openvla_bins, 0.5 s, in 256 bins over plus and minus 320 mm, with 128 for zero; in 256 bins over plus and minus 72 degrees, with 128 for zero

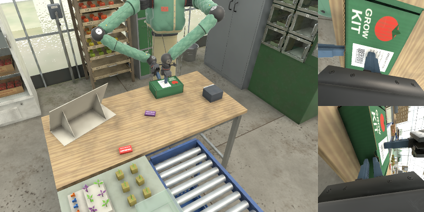R 6 -228 1983, 34 86 -39, 15 -46 -87, 13. L 57 -199 1901, -1 77 64, 37 60 -71, 0. Base. Camera 1135, 0 -78 -63

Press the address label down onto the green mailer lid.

128 128 128 128 128 128 30 123 119 130 128 128 128 0 128 128 128
